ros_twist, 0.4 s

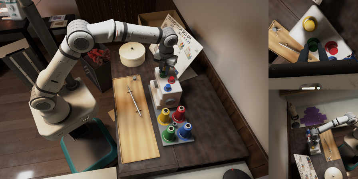R 285 599 1092, 0 1 -100, 91 41 0, 25. Base. Camera 721 135 1762, -52 31 -80, 57 82 -5

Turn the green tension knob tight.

twist: {linear: {x: 0.000, y: 0.000, z: 0.000}, angular: {x: 0.00, y: 0.01, z: -2.08}}
gripper: {position: 0.000}
cmd_vel: {linear: {x: 0.000, y: 0.000}, angular: {z: 0.000}}
